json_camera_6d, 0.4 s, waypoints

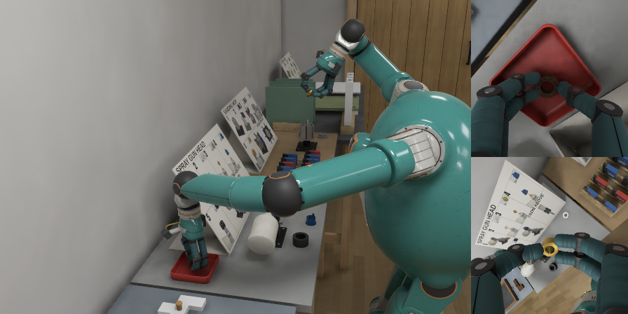R 241 -208 1455, -52 78 36, 78 26 57, 12, tips 0 -16 130, 12 13 131, -12 14 131. L -113 288 1220, 4 93 37, -51 -30 81, 21, tips 0 18 144, 12 -20 146, -12 -19 146. Base. Camera 739, -5 -93 -37
{"right": {"position": [0.241, -0.208, 1.455], "rotation": [-0.354, -0.575, 0.737, 0.777, 0.258, 0.574], "gripper": 0.012, "thumb": [0.000, -0.016, 0.130], "index": [0.012, 0.013, 0.131], "middle": [-0.012, 0.014, 0.131]}, "left": {"position": [-0.113, 0.288, 1.220], "rotation": [-0.861, 0.225, -0.456, -0.506, -0.302, 0.808], "gripper": 0.021, "thumb": [0.000, 0.018, 0.144], "index": [0.012, -0.020, 0.146], "middle": [-0.012, -0.019, 0.146]}, "base": [0.000, 0.000, 0.000]}

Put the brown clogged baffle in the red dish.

{"right": {"position": [0.241, -0.208, 1.455], "rotation": [-0.354, -0.575, 0.737, 0.777, 0.257, 0.574], "gripper": 0.000, "thumb": [0.000, -0.010, 0.128], "index": [0.012, 0.006, 0.127], "middle": [-0.012, 0.009, 0.128]}, "left": {"position": [-0.113, 0.294, 1.222], "rotation": [-0.861, 0.225, -0.456, -0.506, -0.302, 0.808], "gripper": 0.006, "thumb": [0.000, -0.005, 0.134], "index": [0.012, 0.001, 0.138], "middle": [-0.012, 0.001, 0.138]}, "base": [0.000, 0.000, 0.000]}
